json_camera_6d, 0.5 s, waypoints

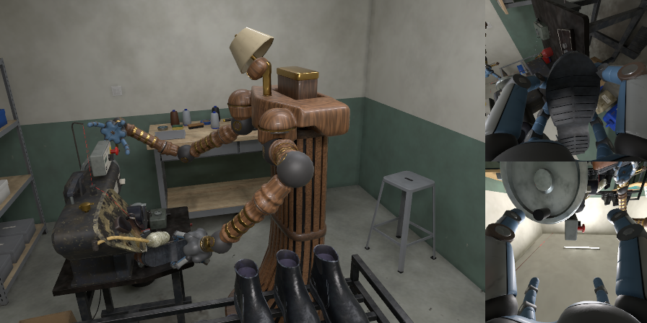R -661 -111 1871, 13 35 -93, 67 -72 -18, 195, tips 0 -110 179, 110 0 179, 0 110 179, -110 0 179. L -243 355 1557, -59 25 77, 65 71 27, 97, tips 0 75 178, 42 -8 179, 5 -42 179, -73 5 179. Base. Camera 1823, -4 -93 -36
{"right": {"position": [-0.661, -0.111, 1.871], "rotation": [0.730, 0.601, 0.325, 0.671, -0.720, -0.176], "gripper": 0.195, "thumb": [0.000, -0.110, 0.179], "index": [0.110, 0.000, 0.179], "middle": [0.000, 0.110, 0.179], "ring": [-0.110, 0.000, 0.179]}, "left": {"position": [-0.243, 0.355, 1.557], "rotation": [0.478, -0.660, 0.580, 0.651, 0.709, 0.270], "gripper": 0.097, "thumb": [0.000, 0.075, 0.178], "index": [0.042, -0.008, 0.179], "middle": [0.005, -0.042, 0.179], "ring": [-0.073, 0.005, 0.179]}, "base": [0.000, 0.000, 0.000]}

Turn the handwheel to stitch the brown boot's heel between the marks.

{"right": {"position": [-0.649, -0.102, 1.837], "rotation": [0.735, 0.598, 0.319, 0.668, -0.721, -0.187], "gripper": 0.195, "thumb": [0.000, -0.110, 0.179], "index": [0.110, 0.000, 0.179], "middle": [0.000, 0.110, 0.179], "ring": [-0.110, 0.000, 0.179]}, "left": {"position": [-0.241, 0.357, 1.557], "rotation": [0.461, -0.676, 0.575, 0.668, 0.691, 0.277], "gripper": 0.082, "thumb": [0.002, 0.043, 0.173], "index": [-0.001, 0.020, 0.153], "middle": [-0.020, 0.004, 0.150], "ring": [-0.036, -0.023, 0.169]}, "base": [0.000, 0.000, 0.000]}
